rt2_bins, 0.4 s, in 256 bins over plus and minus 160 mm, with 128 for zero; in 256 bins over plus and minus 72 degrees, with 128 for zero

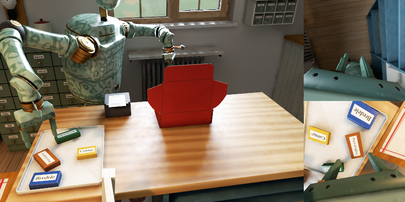R 179 -689 92, 1 0 -100, -48 -88 0, 83. L 456 213 47, 19 1 -98, 4 -100 0, 36. Base. Camera 750 -1261 593, -25 85 -45, 96 28 -2

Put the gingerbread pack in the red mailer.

0 135 120 104 128 128 127 77 128 128 128 128 128 128 171 128 128 128
